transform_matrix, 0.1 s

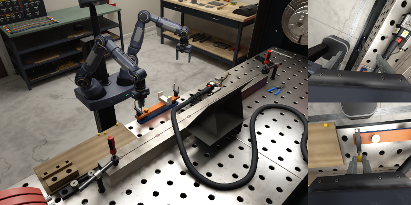R 454 -24 1025, 0 0 -100, -1 100 0, 14. L 275 530 1100, 0 0 -100, 94 35 0, 92. Base. Camera 1516 -765 1988, -63 50 -59, 64 77 -2
right matrix: -1.000 -0.007 -0.002 0.454 -0.007 1.000 0.003 -0.024 0.001 0.003 -1.000 1.025; gripper: 0.014
left matrix: -0.348 0.938 0.002 0.275 0.938 0.348 0.001 0.530 0.000 0.002 -1.000 1.100; gripper: 0.092
base: 0.000 0.000 0.000

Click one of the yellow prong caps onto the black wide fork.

right matrix: -1.000 -0.006 0.000 0.454 -0.006 1.000 -0.001 -0.024 0.000 -0.001 -1.000 1.023; gripper: 0.001
left matrix: -0.348 0.938 0.000 0.275 0.938 0.348 0.002 0.530 0.002 0.001 -1.000 1.100
